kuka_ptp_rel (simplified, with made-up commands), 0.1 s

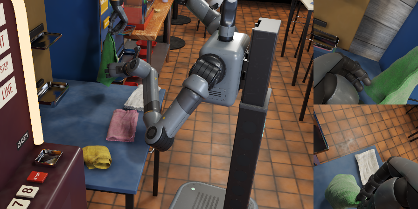R joints 119 46 -105 58 -55 99 -12, 620 -85 1121, 40 35 -85, -62 -58 -53, 0, tips 15 37 124, 24 52 125, 6 51 126, -13 48 121. L joints 20 38 -39 132 7 -62 114, 545 9 971, 33 -81 -48, -91 -40 6, 40, tips 17 -19 124, 26 -75 124, 6 -75 124, -15 -76 121. Torso joints 572. Base. Camera -198 1521 1705, 29 -83 -48, -94 -35 3

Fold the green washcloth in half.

R: PTP_REL {A1 0.01, A2 0.02, A3 0.00, A4 0.05, A5 0.00, A6 -0.01, A7 0.02}
R: GRIP(0.3)
L: PTP_REL {A1 0.64, A2 -1.09, A3 -1.05, A4 -1.25, A5 -1.07, A6 0.11, A7 0.39}
L: GRIP(40.2)
